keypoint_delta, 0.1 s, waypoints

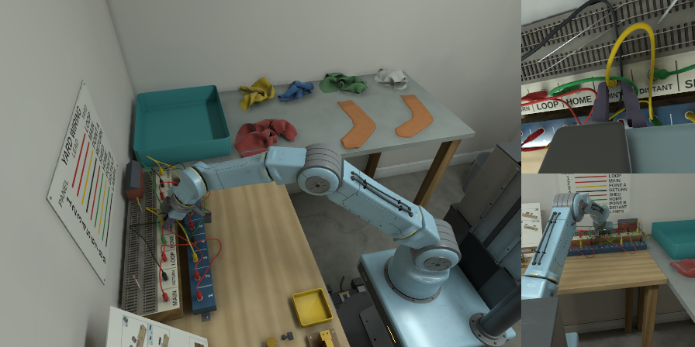R -276 783 601, -57 81 -13, -23 0 97, 17. Base. Camera 865, 0 69 72, 100 0 0

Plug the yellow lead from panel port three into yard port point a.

R525444504500500500500500500 B500500500
